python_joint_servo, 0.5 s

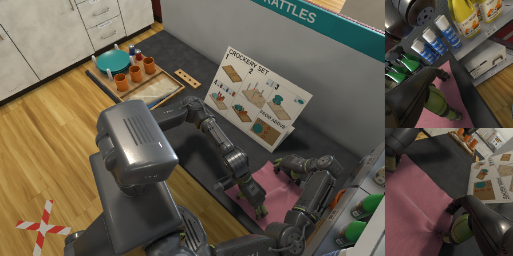R joints 74 13 -63 44 96 -88 -79, 574 -78 816, 1 -5 -100, -28 96 -5, 48, tips 15 14 124, 23 77 125, 6 78 125, -10 41 65, -21 40 59. L joints 69 16 -83 108 59 -58 19, 373 -120 817, 2 -7 -100, -28 96 -7, 88, tips 15 5 125, 24 -99 125, 6 -98 125, -10 -40 66, -21 -39 60. Torso joints 325. Base. Camera 55 -279 1753, 25 51 -82, 90 -44 0
right.servo_j([1.291, 0.233, -1.096, 0.766, 1.679, -1.539, -1.387])
right.gripper.move(0.048)
right.move_thumb(0.015, 0.014, 0.124)
right.move_index(0.023, 0.077, 0.125)
right.move_middle(0.006, 0.078, 0.125)
right.move_ring(-0.010, 0.041, 0.065)
right.move_little(-0.021, 0.040, 0.059)
left.servo_j([1.211, 0.287, -1.449, 1.893, 1.028, -1.005, 0.335])
left.gripper.move(0.088)
left.move_thumb(0.015, 0.005, 0.125)
left.move_index(0.024, -0.099, 0.125)
left.move_middle(0.006, -0.098, 0.125)
left.move_ring(-0.010, -0.040, 0.066)
left.move_little(-0.021, -0.039, 0.060)
torso.move(0.325)
base.move(0.000, 0.000, 0.000)

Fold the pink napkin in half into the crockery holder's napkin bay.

right.servo_j([1.299, 0.223, -1.120, 0.793, 1.646, -1.532, -1.343])
right.gripper.move(0.096)
right.move_thumb(0.015, -0.013, 0.123)
right.move_index(0.023, 0.109, 0.123)
right.move_middle(0.006, 0.113, 0.124)
right.move_ring(-0.010, 0.040, 0.066)
right.move_little(-0.021, 0.039, 0.060)
left.servo_j([1.203, 0.300, -1.452, 1.903, 1.022, -0.998, 0.335])
left.gripper.move(0.096)
left.move_thumb(0.017, 0.014, 0.122)
left.move_index(0.024, -0.100, 0.125)
left.move_middle(0.006, -0.100, 0.125)
left.move_ring(-0.010, -0.041, 0.066)
